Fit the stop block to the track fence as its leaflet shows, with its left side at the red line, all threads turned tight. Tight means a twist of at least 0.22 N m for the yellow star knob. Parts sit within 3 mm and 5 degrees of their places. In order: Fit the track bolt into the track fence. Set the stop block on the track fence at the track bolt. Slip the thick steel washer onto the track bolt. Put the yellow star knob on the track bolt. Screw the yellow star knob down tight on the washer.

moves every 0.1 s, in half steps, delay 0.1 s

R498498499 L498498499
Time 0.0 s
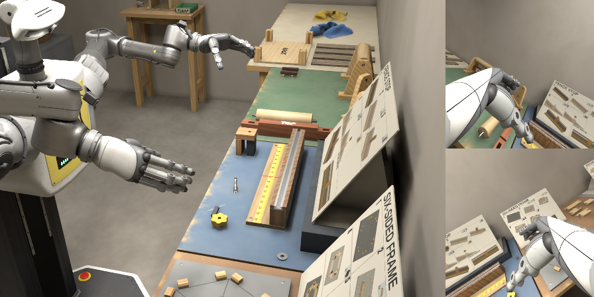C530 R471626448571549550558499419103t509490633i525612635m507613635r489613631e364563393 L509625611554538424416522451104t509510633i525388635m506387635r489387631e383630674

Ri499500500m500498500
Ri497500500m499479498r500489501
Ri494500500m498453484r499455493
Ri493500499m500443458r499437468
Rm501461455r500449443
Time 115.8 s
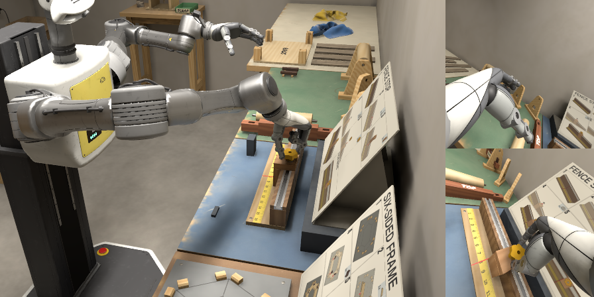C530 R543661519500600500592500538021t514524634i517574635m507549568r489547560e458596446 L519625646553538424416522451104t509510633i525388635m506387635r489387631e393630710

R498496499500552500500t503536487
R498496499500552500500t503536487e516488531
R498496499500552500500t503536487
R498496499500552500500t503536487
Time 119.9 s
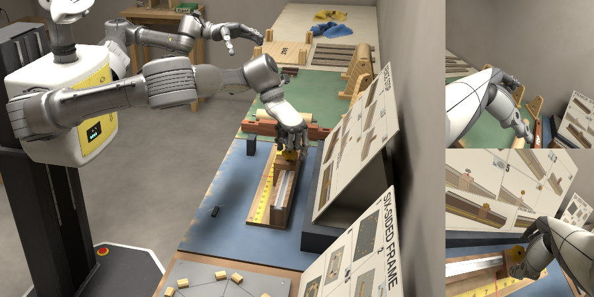C530 R544661519500600501561500420041t512511634i517591635m507546576r489545566e470592472 L519625646553538424416522451104t509510633i525388635m506387635r489387631e393630710

Rt499493500m500501503r500498504
Ri500503500m500500502
hold
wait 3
R495490497
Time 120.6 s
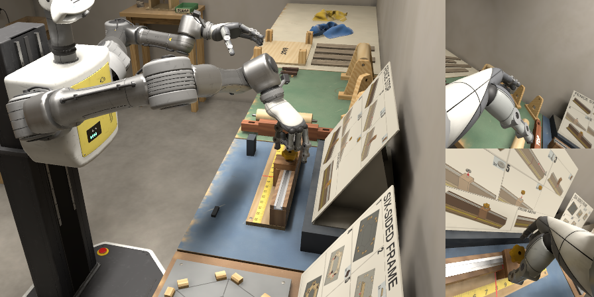C530 R544661519500600501561500420053t511503634i516599635m507547580r489543571e470592472 L519625646553538424416522451104t509510633i525388635m506387635r489387631e393630710

R495474495498502501500
R491458496
R487448499500498500500
R478444502500490500500
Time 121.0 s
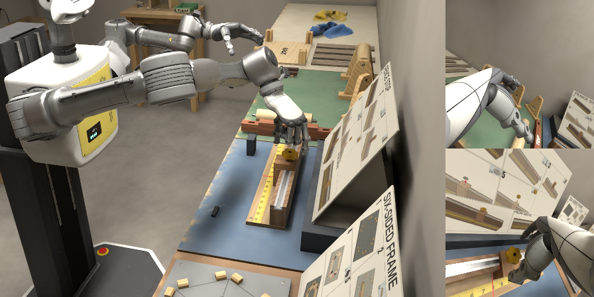C530 R543655519500600500560500420053t511503634i516599635m507547580r489543571e469590472 L519625646553538424416522451104t509510633i525388635m506387635r489387631e393630710

R462442506500480500500
R449444511500472500500e469458469
R441444513500466500500
R440444516501466502500
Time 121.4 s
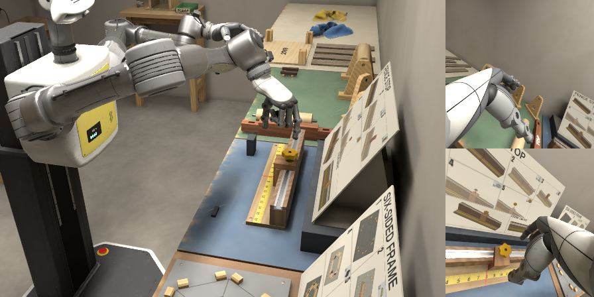C530 R534643521501600500573499431053t511503634i516599635m507547580r489543571e464582467 L519625646553538424415522451104t509510633i525388635m506387635r489387631e393630710

R444448515501470502500
R451456511501474502500
R463466508501478502500
R476478504501486502500
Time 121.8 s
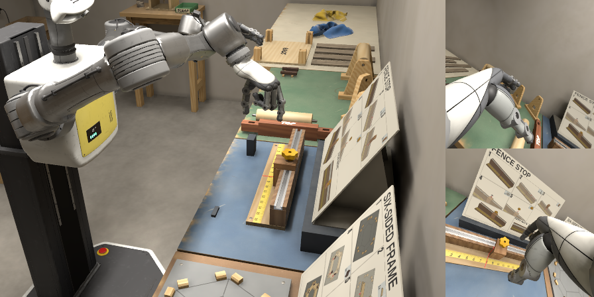C530 R523633524500600500586499449053t511503634i516599635m507547580r489543571e457575460 L519625646553538424415522451104t509510633i525388635m506387635r489387631e393630710

R488490501
hold
R498498499502500499500
hold
